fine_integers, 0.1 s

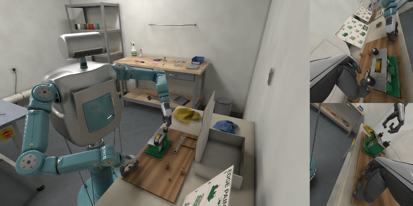R 433 -101 5, 0 0 -100, 21 98 0, 12, tips 17 27 106, 18 66 107, 6 44 74. L 467 195 143, 0 0 -100, -79 61 0, 11, tips 17 -28 107, 17 -65 108, 7 -44 69. Base. Camera 906 -539 721, -52 73 -45, 82 57 -2
43340,-10061,544,3382,31217,29,1244,1714,2739,10608,1762,6574,10734,628,4392,7405,46746,19493,14311,-13858,28184,14,1110,1734,-2825,10657,1749,-6497,10760,676,-4372,6913,0,0,0

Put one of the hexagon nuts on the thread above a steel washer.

43318,-10095,399,3379,31223,6,1250,1738,2781,10656,1749,6607,10791,627,4400,7425,46743,19494,15911,-13855,28200,39,1259,1735,-2729,10653,1728,-6532,10755,576,-4372,7313,-8,10,0
